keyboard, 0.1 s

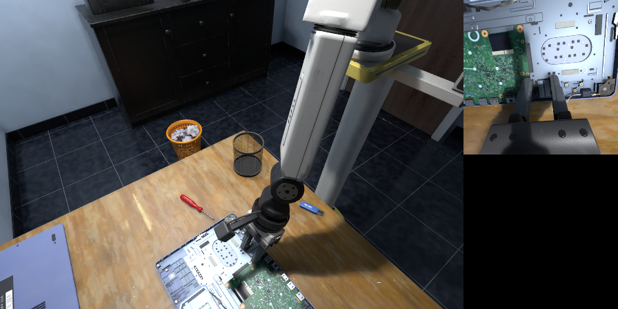R 28 517 222, -30 93 -23, -60 0 80, 24. Camera 551, -2 72 69, 100 2 0

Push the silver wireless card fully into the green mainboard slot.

> d1 r1 w1 k1 e3 j1
